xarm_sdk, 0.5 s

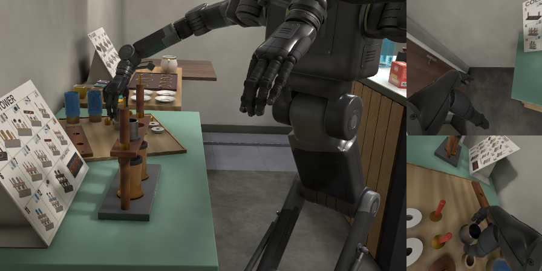R 183 -686 72, 0 0 -100, 93 36 0, 60, tips 15 9 125, 24 84 126, 7 84 125, -10 40 66, -21 40 59. L 510 199 345, 0 0 -100, -100 0 0, 96, tips 15 12 123, 21 -106 124, 4 -106 125, -13 -107 122, -28 -104 102. Base. Camera 1139 632 528, -70 -65 -31, -69 72 4
right.set_servo_cartesian([182.8, -686.3, 71.7, 179.9, -0.1, 111.4])
right.set_gripper_position(531)
right.move_thumb(15.0, 9.3, 124.5)
right.move_index(23.8, 84.4, 125.7)
right.move_middle(6.6, 84.1, 125.5)
right.move_ring(-9.9, 40.2, 65.6)
right.move_little(-21.1, 39.5, 59.3)
left.set_servo_cartesian([510.4, 198.6, 344.9, -179.9, 0.0, -89.9])
left.set_gripper_position(850)
left.move_thumb(15.1, 12.0, 123.1)
left.move_index(21.1, -105.7, 124.2)
left.move_middle(4.0, -106.2, 125.3)
left.move_ring(-12.5, -106.9, 121.5)
left.move_little(-28.1, -104.4, 102.2)
base.move(0.0, 0.0, 0.0)

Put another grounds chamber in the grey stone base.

right.set_servo_cartesian([182.0, -685.8, 70.0, 180.0, -0.1, 111.4])
right.set_gripper_position(486)
right.move_thumb(15.0, 12.3, 124.5)
right.move_index(23.8, 81.4, 125.7)
right.move_middle(6.6, 80.1, 125.5)
right.move_ring(-10.0, 40.3, 65.0)
right.move_little(-20.8, 39.5, 59.3)
left.set_servo_cartesian([510.0, 198.9, 344.9, -180.0, 0.0, -89.9])
base.move(-0.1, 0.0, 0.0)
